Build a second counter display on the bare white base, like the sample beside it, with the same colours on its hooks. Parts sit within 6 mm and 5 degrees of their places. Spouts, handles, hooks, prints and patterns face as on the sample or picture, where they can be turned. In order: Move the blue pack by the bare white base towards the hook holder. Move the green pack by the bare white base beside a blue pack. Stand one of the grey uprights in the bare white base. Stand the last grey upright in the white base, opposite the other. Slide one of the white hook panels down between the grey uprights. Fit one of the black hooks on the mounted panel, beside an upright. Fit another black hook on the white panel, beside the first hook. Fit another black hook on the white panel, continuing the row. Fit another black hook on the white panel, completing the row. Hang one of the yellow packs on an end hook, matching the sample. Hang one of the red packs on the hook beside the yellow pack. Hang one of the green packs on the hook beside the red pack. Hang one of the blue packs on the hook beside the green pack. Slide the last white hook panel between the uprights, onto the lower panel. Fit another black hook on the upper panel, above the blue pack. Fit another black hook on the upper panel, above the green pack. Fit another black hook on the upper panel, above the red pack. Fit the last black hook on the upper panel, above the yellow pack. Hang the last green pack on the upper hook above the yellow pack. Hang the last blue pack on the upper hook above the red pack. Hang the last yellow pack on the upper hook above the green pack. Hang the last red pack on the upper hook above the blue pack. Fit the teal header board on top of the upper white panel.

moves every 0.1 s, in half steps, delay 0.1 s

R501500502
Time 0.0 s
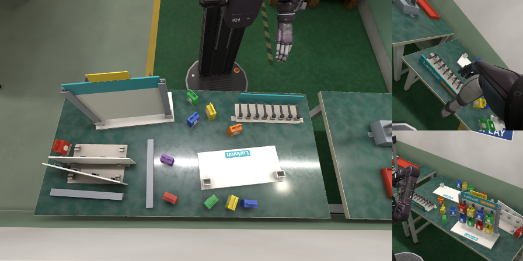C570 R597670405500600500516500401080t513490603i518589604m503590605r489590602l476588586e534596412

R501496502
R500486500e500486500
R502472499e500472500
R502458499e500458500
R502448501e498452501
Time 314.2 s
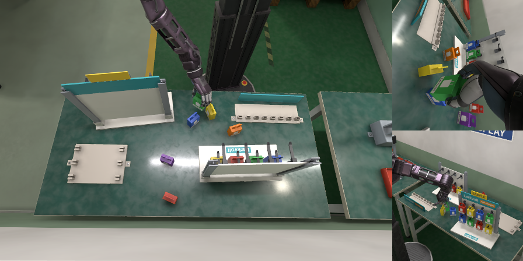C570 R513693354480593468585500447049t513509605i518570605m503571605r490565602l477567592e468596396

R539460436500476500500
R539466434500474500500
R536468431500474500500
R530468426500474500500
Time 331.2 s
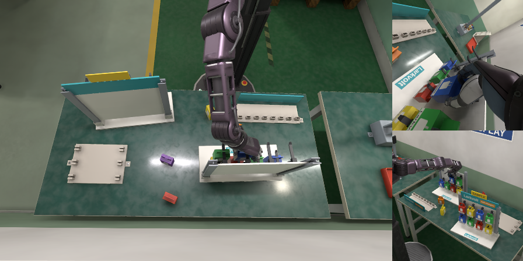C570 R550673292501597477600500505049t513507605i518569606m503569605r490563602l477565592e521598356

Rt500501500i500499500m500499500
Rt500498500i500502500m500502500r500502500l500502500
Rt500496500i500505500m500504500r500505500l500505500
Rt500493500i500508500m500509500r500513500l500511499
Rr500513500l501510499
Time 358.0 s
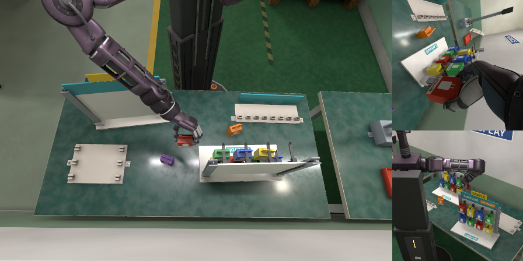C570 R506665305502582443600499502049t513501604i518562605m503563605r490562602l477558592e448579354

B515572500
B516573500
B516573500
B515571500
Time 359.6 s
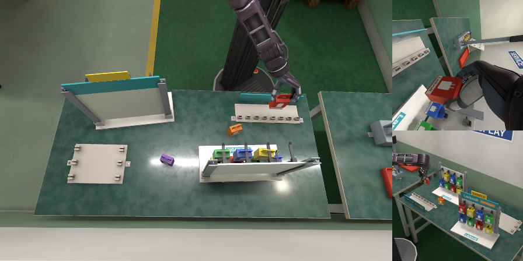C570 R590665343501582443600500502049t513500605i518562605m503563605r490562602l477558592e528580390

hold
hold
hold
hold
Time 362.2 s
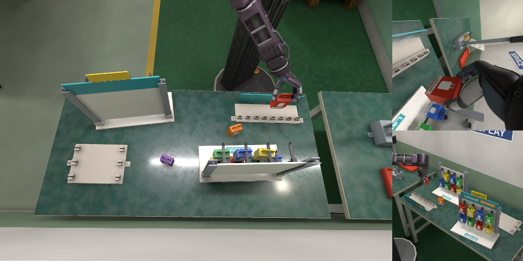C570 R589667340500583444600502502049t513500605i518562605m503563605r490562602l477558592e530581388

R493524450504498507500e522514472
R501524456504498507500
R518522464502496506500e524524473
R509510473501498504500e514516484
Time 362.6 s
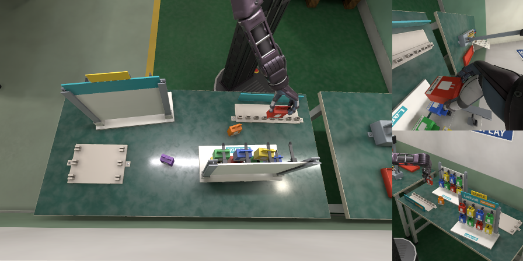C570 R588672332497584446600506504049t513501605i518562605m503563605r490562602l477558592e534584383

R489502480501502502500e503504497
R481498482e500498500
R489500482e505504495
R499502480e509508494
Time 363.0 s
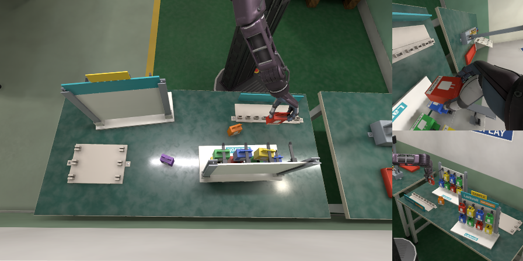C570 R587673328496584446600507504049t513501605i518562605m503563605r490562602l477558592e535585382

R503504479501498502500e489550521
R505504464500498500500e509526496
R506502443497498497500e518536491
R516492428494500491500e521552494
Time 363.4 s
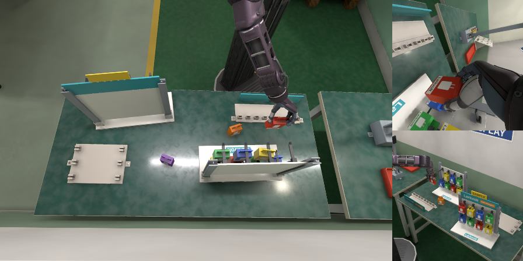C570 R587674321497584446600507505049t513501605i518562605m503563605r490562602l477558592e537590380

R520496425491500490500e517656549
R517496431491500490500e532696568
R497494435490506492500
R457500445
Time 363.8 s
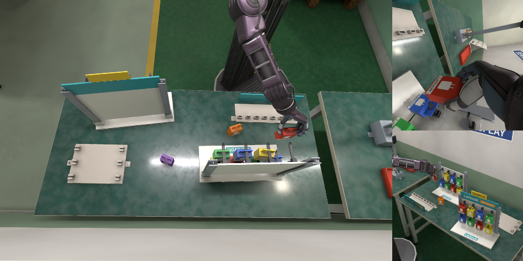C570 R598672311509581443599498513049t513501605i518562605m503563605r490562602l477558592e542610384

R453506471498516501500
R487496491
hold
hold
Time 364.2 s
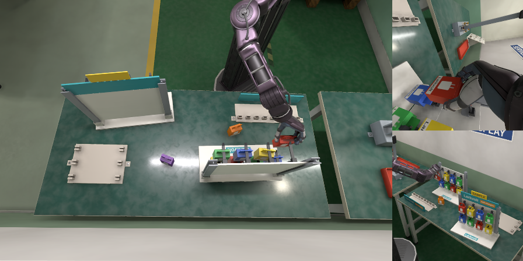C570 R591673305505581441600498505049t513501605i518562605m503563605r490562602l477558592e544618387

hold
hold
R500496500
R500496500
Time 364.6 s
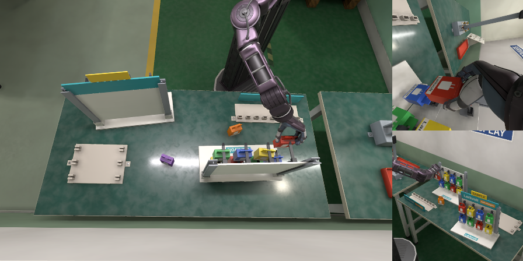C570 R591673305505580441600498505049t513501605i518562605m503563605r490562602l477558592e544618387

R500496500
hold
hold
R501498489501500502500
R501500479
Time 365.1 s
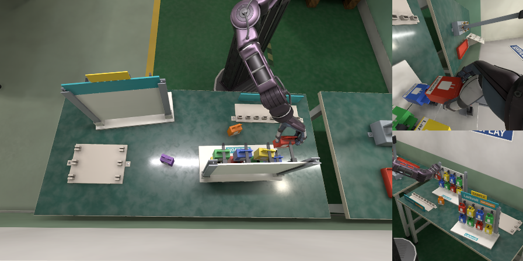C570 R591672304504580441600498505049t513501605i518562605m503563605r490562602l477558592e545618386

R503502470
R503502470
R503502470
R501502473
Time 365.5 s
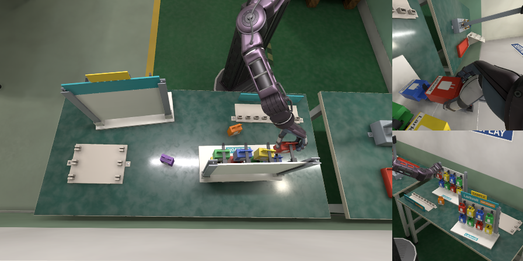C570 R591673298504581441600499505049t513501605i518562605m503563605r490562602l477558592e551619382

R502504477
R501504481
R502504491
hold
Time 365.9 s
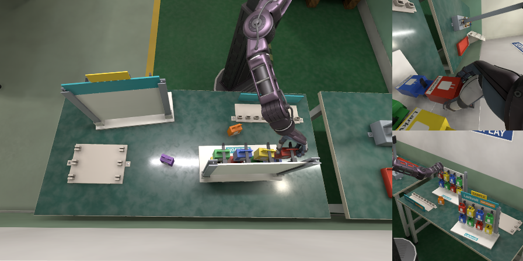C570 R591674294504581441600499505049t513501605i518562605m503563605r490562602l477558592e556620379

hold
hold
hold
hold
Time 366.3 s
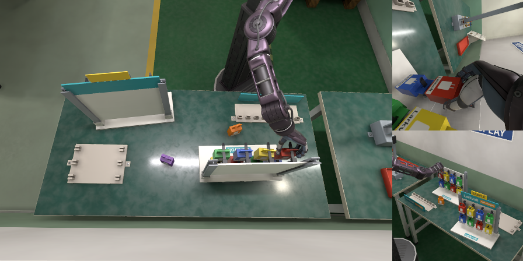C570 R591674294504581441600499505049t513501605i518562605m503563605r490562602l477558592e556620379

R501498504
hold
hold
hold
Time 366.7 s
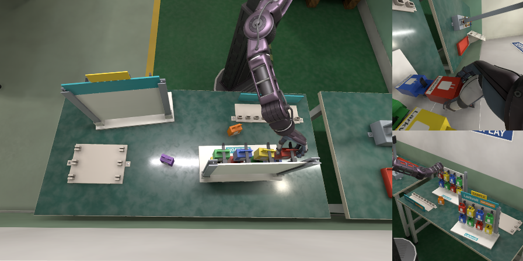C570 R591674294504581441600499505049t513501605i518562605m503563605r490562602l477558592e556620379

hold
Rt499501501i500504500m500503500r500504501l500503500
Ri499504500r501504501
Rt498501501l500503500
Ri499504500m500503500r500502500l500503500
R501500504t498498500i500504500m500503500r500502499l500504500
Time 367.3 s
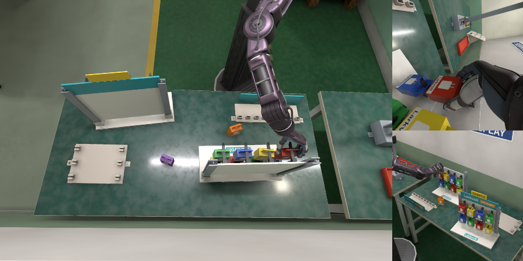C570 R591674294504581441600499505053t512500605i517566605m503566605r490565603l476561592e556620379

Rt499495499m500503500
Rt499492498i501503500m500503500r500502500l501503500
Rr499503500l501502500
Rt500497499l501502500
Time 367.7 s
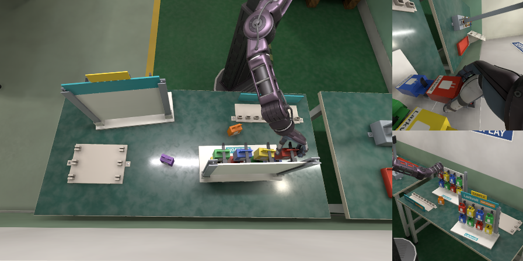C570 R591674294504581441600499505062t510495604i517570605m503569605r490568603l477565592e556620379

Rm500501500
Rt500501500r500502499l500502500
Rt500501501
hold
R500490506r500501500l500503500
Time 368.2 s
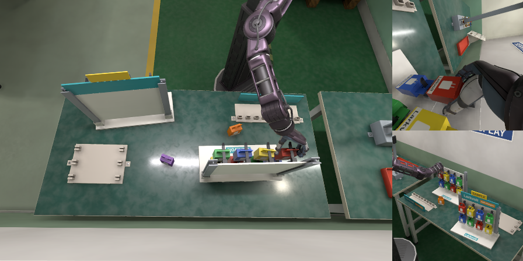C570 R591674294504581441600499505064t510494604i518571605m503571605r489571602l477568592e556620379

R500476516
R499460529l500503500
R499450537
R499450537
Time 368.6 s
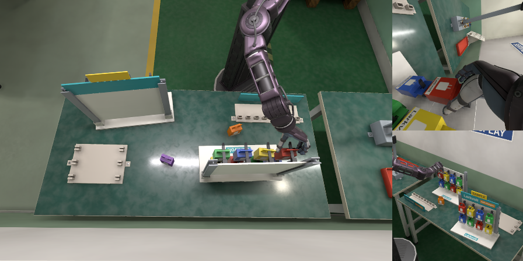C570 R590669297504581441600499505064t510494604i518571605m503571605r489571602l477571592e548616383

R501460529
R501474520
hold
hold
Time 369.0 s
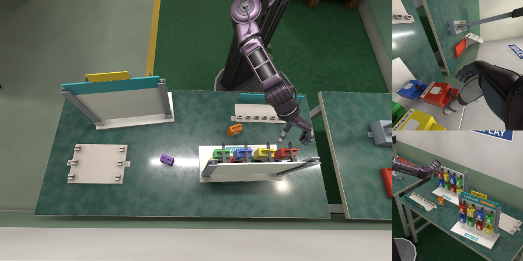C570 R590663302504581441600499505063t510494605i518571605m503571605r489571602l477571592e542611385

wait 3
Ri500501500
Rt501499500i499506501m500491498r500495499l500498500
Rt501497499i497511500m501473483r500478491l502485499
Rt502496499i496515499m502468467r502464471l505467487
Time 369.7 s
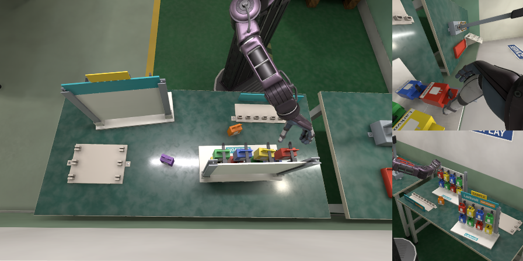C570 R590663302504581441600499505063t511494604i517575606m503566604r489569601l477570592e542611385

Rt502496499i496510499m502477462r502469458l505464469
Ri498507498m501491474r502484464l503477461
Ri499503499
Rm500499496
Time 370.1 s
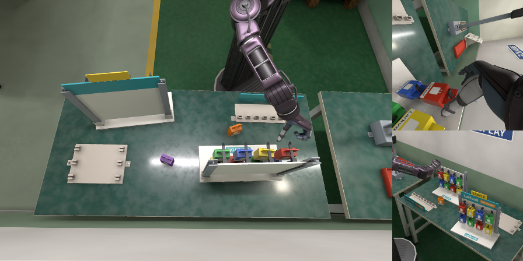C570 R590663302504581441600499505060t513490603i513587604m505537565r491534560l482532558e542611385

Rr500500498l500501497
Rt500511501i499488501l500500498
Rr500500499
Rt500514501i500487501
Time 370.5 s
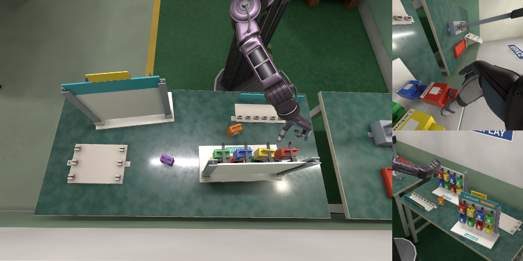C570 R590663302504581441600499505048t513498605i512580605m505536563r492534556l482533550e542611385

Rt500511500i500488500
Rt500512500i500487500
Rt500512500i500488500
Rt500511500i500488500
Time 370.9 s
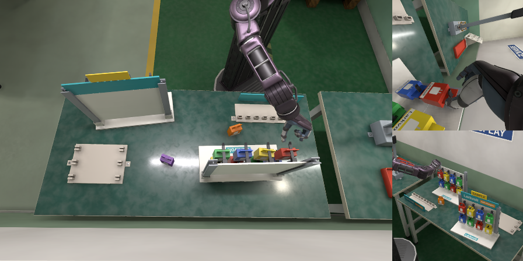C570 R590663302504581441600499505027t513511605i512565605m505536563r492534556l482532550e542611385

Rt500509500i500490500
Rt500508500i500495500
Rt500503500i500496500
Rt500504500
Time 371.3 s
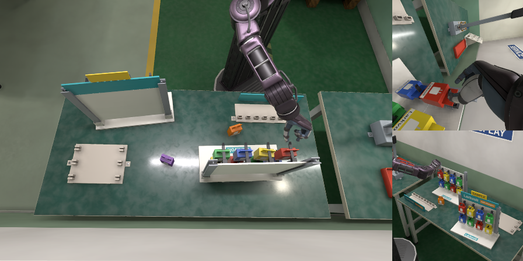C570 R590663302504581441600499505013t513521605i513557605m505536562r492534556l482532550e542611385

Rt500503499i500495499
Rt501510497i502489497m500500498r500500498l500501498
Rt500501500i500499500m500501500r500501500l501500500
R488494501498500501500i500503501r500500501
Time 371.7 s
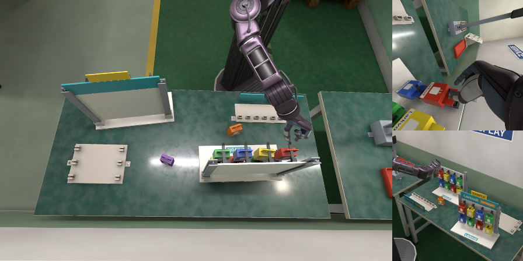C570 R590663302504581441600499505003t513527603i514549604m505536561r492534554l482533549e542611385

R463488499496502501500m500500501r500500501l500500501
R433486497494502502500
R414488494492502502500
R416496493492502502500
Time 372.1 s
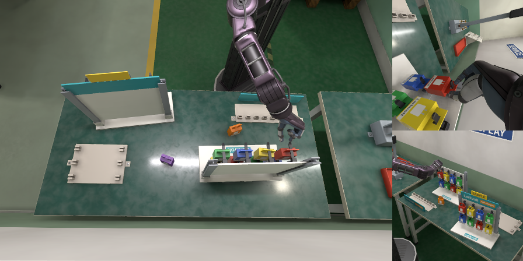C570 R579660301503579438600500504010t513523605i513555605m505537562r492534556l482533550e538609387

R434508494494504502500
R462512497496502501500
R485508500
hold
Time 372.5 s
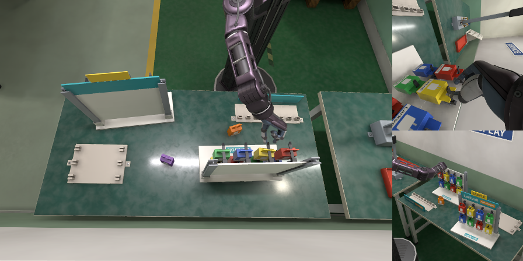C570 R569662300502577436600500503010t513523605i513555605m505537562r492534556l482533550e537610389

hold
R502508491
R501516481
R502518477
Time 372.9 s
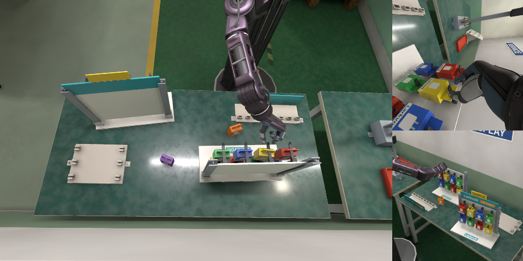C570 R569664299502577436600500503010t513523605i513555605m505537562r492534556l482533550e540612388

R503514481
R503506487
R502502493
R503498497
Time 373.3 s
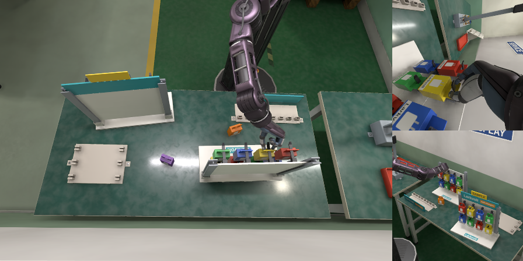C570 R569666295502577436600500503010t513523605i513555605m505537562r492534556l482533550e544614385

R502498501
R501494510
R501488518
R499482527
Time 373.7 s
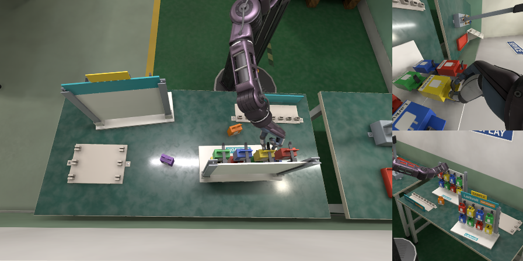C570 R569665296501577436600501503010t513523605i513555605m505537562r492534556l482533550e542613386

R501478529
R501484520
hold
R503498503
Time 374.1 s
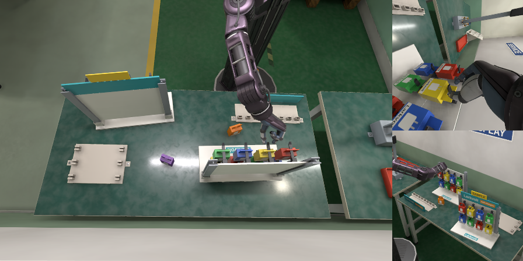C570 R569662300501577436600501503010t513523605i513555605m505537562r492534556l482533550e538610389

hold
hold
Rt500499500i499502500
Rt500492501i500510501m500501508
Rt500480502i502522502m499510528
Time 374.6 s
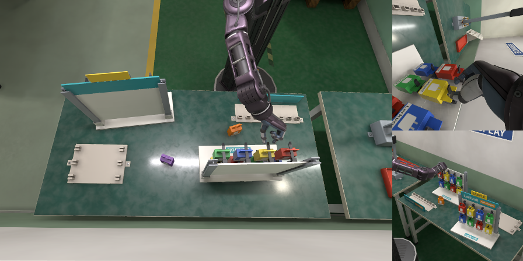C570 R569662300502577436600500503012t513522605i513557606m505536564r492534556l482533550e537610389

Rt500471499i505526500m498534540
Rt500473497i504524497m498546533
Ri505514497m501543517
Rt500492498m502526503
